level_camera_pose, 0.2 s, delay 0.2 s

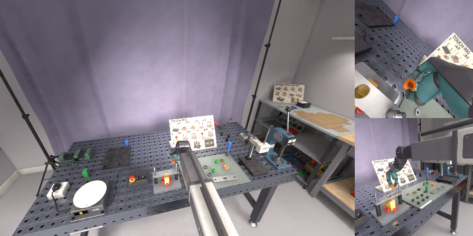R -18 742 757, 0 100 -1, -34 1 94, 24, tips 15 24 122, 24 64 123, 6 63 123, -8 28 64, -17 31 56. Base. Camera 1720, 0 47 88, 100 0 0
R495685439500600499466501594024t500500500i500500500m500500500r500500500l500500500 B500500500

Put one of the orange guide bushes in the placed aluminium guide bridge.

R483683424500600499465501594010t501519495i499491498m500491496r500500499l501500501
